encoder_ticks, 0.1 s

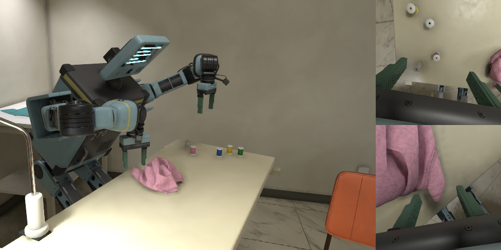R joints 140 33 -99 134 -82 81 -50, 354 -103 807, -1 1 -100, -50 -86 -1, 65. L joints 158 46 -95 99 115 -104 55, 496 244 997, 0 0 -100, 0 -100 0, 110. Torso joints 254. Base. Camera 1062 -1034 1303, -44 86 -27, 88 47 5
3646,2427,925,3576,1118,2964,1474,65,3847,2574,964,3180,3356,868,2678,110,254,0,0,2048

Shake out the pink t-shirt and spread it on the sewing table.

3622,2417,908,3583,1079,2952,1493,65,3847,2574,964,3180,3356,868,2678,110,254,0,0,2048
